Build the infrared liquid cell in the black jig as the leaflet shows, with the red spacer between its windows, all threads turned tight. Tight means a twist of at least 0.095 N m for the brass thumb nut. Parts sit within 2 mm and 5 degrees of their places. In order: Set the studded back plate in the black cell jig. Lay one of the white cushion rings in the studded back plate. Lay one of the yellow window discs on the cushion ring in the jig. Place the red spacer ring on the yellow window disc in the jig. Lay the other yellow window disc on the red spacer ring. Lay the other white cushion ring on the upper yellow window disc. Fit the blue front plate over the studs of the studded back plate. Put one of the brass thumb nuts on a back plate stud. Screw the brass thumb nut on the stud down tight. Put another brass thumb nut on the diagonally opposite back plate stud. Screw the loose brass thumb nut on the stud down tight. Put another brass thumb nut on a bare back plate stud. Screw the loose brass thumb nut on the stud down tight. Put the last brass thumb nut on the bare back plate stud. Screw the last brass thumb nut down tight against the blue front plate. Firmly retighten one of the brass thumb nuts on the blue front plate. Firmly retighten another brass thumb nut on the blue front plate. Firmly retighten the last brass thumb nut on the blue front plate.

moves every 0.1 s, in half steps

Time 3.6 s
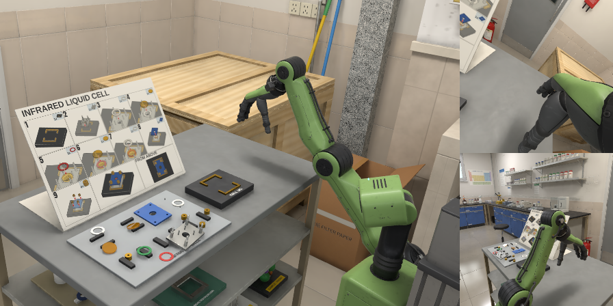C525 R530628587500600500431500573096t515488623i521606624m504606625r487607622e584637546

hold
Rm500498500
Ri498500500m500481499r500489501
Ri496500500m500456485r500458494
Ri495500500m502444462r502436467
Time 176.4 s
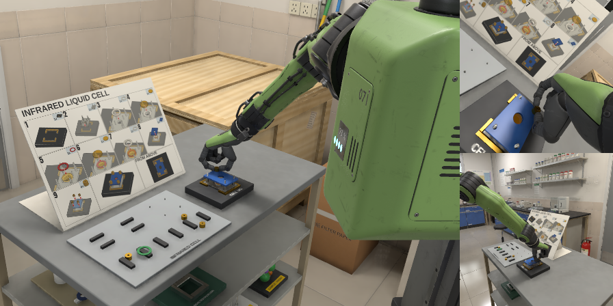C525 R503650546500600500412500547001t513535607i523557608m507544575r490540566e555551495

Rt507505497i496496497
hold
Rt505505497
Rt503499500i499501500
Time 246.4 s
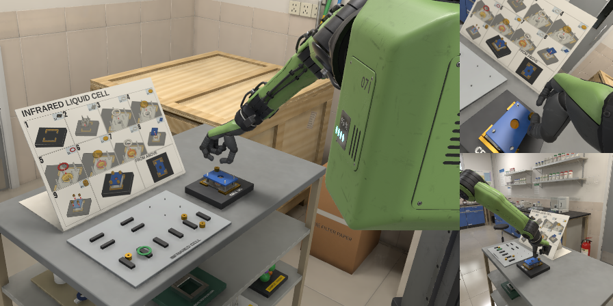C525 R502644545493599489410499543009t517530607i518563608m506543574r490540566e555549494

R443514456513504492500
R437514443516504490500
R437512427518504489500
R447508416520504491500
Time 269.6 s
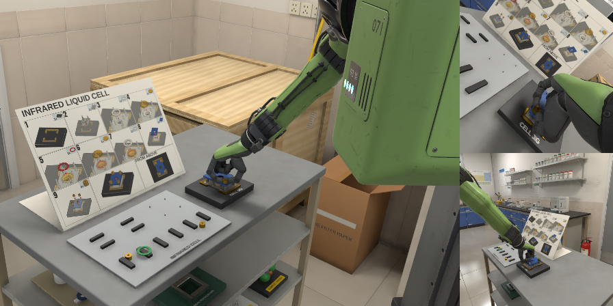C525 R509650529500600500409500542001t512535607i524557608m507544569r490542562e565545489

Rt507505497i496496497
Rt506505497i496495497
Rt506506497
hold
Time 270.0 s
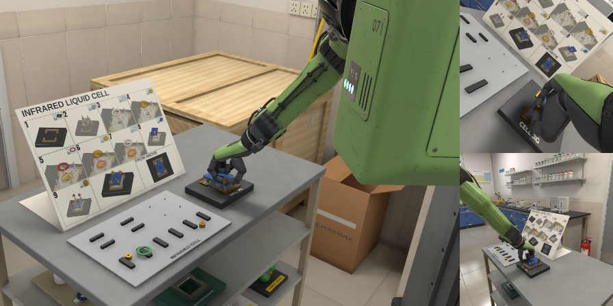C525 R509650529500600500409500542002t518534606i519558608m507544569r490542562e565545489

Rt502499500i498501500
Rt502498499i499504499
Rt501498499i500505499
Rt497499500i503503500
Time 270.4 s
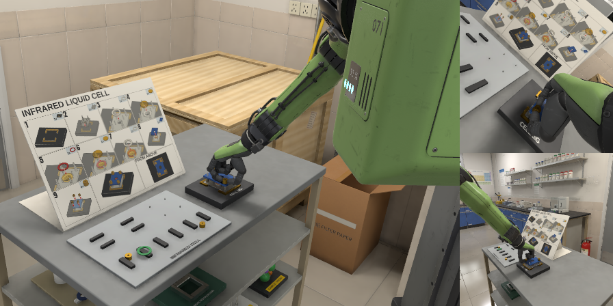C525 R509650529500600500409500542006t519532606i519562607m507544569r490542562e565545489

Rt492500500i507500500
Rt489501500i510497500
Rt491502500i508496500
Rt496504500i503495500
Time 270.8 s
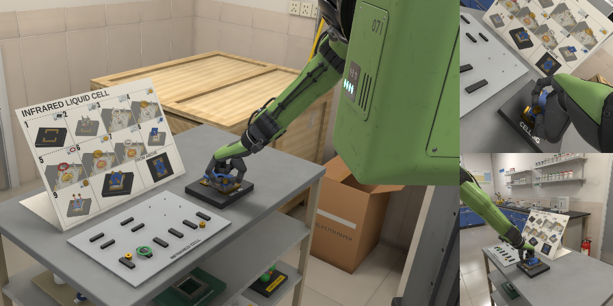C525 R509650529500600500409500542004t508533606i529560608m507544569r490542562e565545489

Rt502506499i498493499
Rt505508499i495492498
Rt506505499
hold
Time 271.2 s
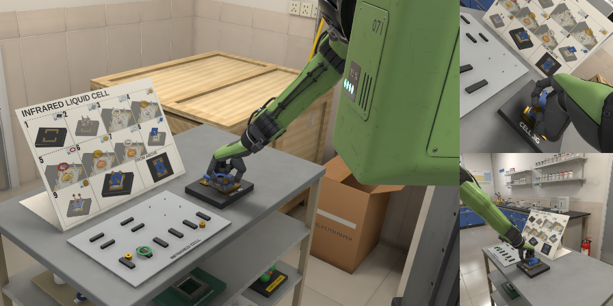C525 R509650529500600500409500542000t510537607i527556608m507544569r490542562e565545489

Ri496496497
Rt506504498
Ri495496497
Rt507504497
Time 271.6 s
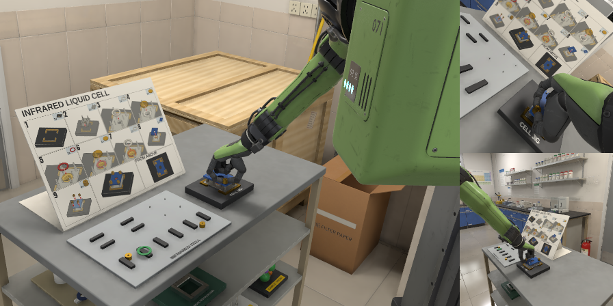C525 R509650529500600500409500542001t513535607i523558609m507544569r490542562e565545489

Rt506505497i496495497
Rt506505497
Rt505506497
Rt502500499i498500499
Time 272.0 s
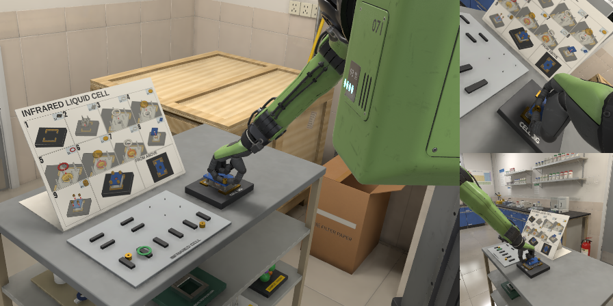C525 R509650529500600500409500542003t518534606i519558609m507544569r490542562e565545489

Rt502499499i498503499
Rt502498499i499505499
Rt500498500i502504500
Rt495499500i506501500
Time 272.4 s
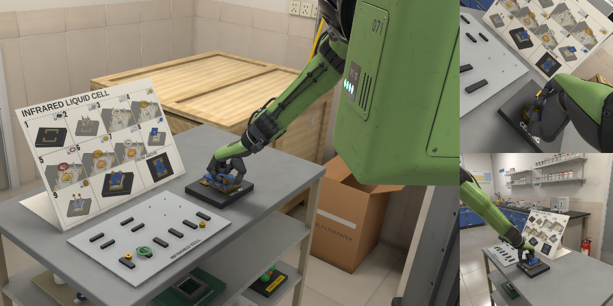C525 R509650529500600500409500542007t519532606i519563608m507544569r490542562e565545489

Rt490501500i509498500
Rt489502500i509496500
Rt493503500i505495500
Rt499505500i500494499
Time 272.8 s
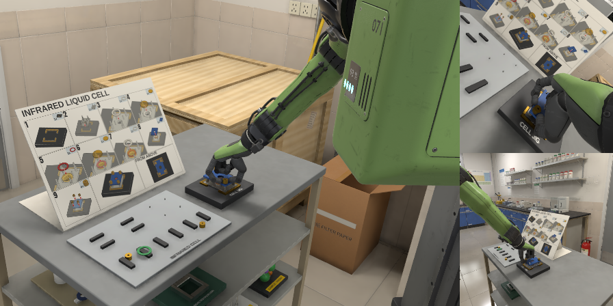C525 R509650529500600500409500542003t508534606i529559608m507544569r490542562e565545489

Rt504507499i496492498
Rt505508498i495493497
Rt505504499i496495498
hold
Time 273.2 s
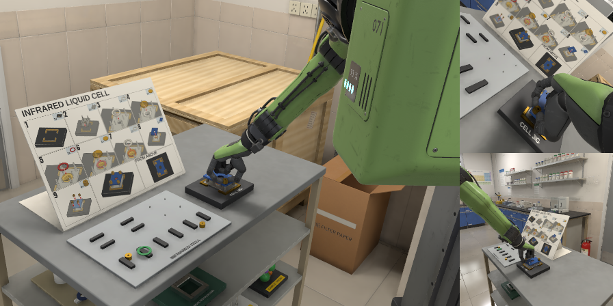C525 R509650528500600500409500542000t510537607i526556608m507544569r490542562e565545489

Rt506504498i496496497
Rt506504497
Rt507504497i496496497
Rt506505497i496495497
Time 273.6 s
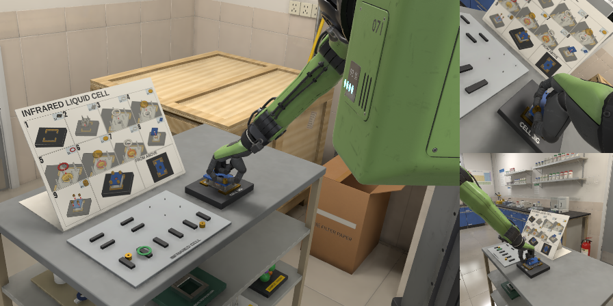C525 R509650529500600500409500542002t514535606i523558608m507544569r490542562e565545489

Rt506505497i496495497
Rt505506497
hold
Rt502499500i499502500
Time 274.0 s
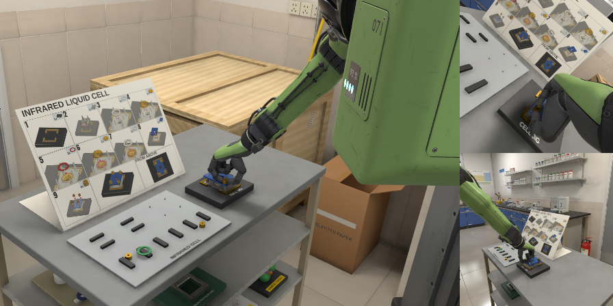C525 R509650529500600500409500542003t518534606i518558608m507544569r490542562e565545489

Rt502498500i499505500
Rt501498500i500505500
Rt497499499i504502499
Rt491500500i508499500
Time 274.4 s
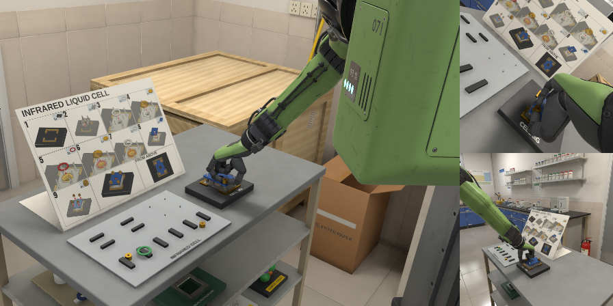C525 R509650529500600500409500542007t517532606i520563608m507544569r490542562e565545489

Rt489502500i510496500
Ri507496500
Rt497504499i502495499
Rt502506499i497493498
